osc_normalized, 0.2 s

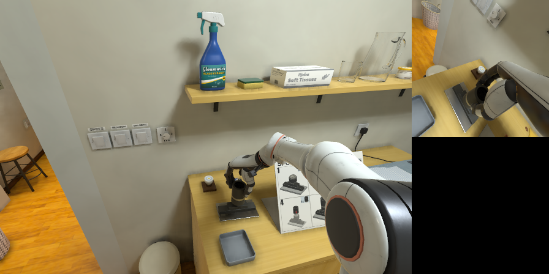R 650 161 1025, 1 -1 -100, 64 77 -1, 51, tips 22 31 176, 34 103 178, 9 104 178, -15 61 79, -31 59 72. Base. Camera 31 176 1599, 86 18 -48, 20 -98 0

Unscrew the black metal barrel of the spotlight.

[-0.001, -0.003, 0.001, 0.002, 0.001, 0.440, 0.46, 0.000, 0.000, 0.000, 0.000, 0.000, 0.000, 0.000, 0.000, 0.000, 0.000, 0.000, 0.000, 0.000, 0.000, 0.000, 0.000, 0.000, 0.000]
